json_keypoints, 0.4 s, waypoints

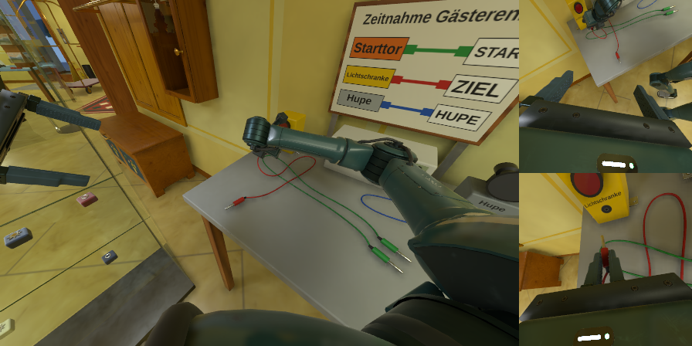R 600 -268 72, 60 -45 -66, -74 -62 -25, 13. L 456 145 245, 18 -78 -61, -92 9 -38, 110. Base. Camera 109 -32 397, 72 -29 -62, -38 -93 0
{"right": {"points": [527.8, -213.4, 151.3, 611.9, -257.4, 76.1, 587.6, -277.7, 67.9]}, "left": {"points": [434.6, 238.5, 317.6, 396.1, 151.0, 220.2, 515.8, 139.9, 269.7]}, "base": [0.0, 0.0, 0.000]}

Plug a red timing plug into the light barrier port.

{"right": {"points": [553.8, -229.9, 129.3, 624.8, -290.0, 52.8, 608.0, -299.5, 47.4]}, "left": {"points": [434.7, 238.4, 317.5, 396.1, 150.9, 220.1, 515.9, 139.8, 269.5]}, "base": [-0.1, 0.0, 0.000]}
